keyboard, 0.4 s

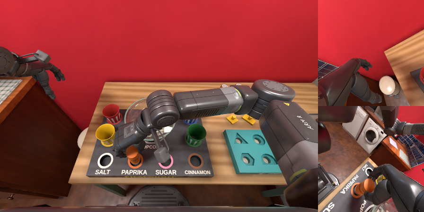R -91 454 163, 0 100 0, -98 0 -18, 34, tips 15 21 124, 24 71 125, 6 70 125, -10 42 56, -22 42 51. L -398 364 384, 0 100 0, 17 0 -99, 86, tips 15 3 125, 24 -98 125, 6 -97 125, -10 -40 66, -21 -39 59. Base. Head 0 52. Camera 1473, 0 78 62, 100 0 0

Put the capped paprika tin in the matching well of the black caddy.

R> a1 f11 x15 L> x1
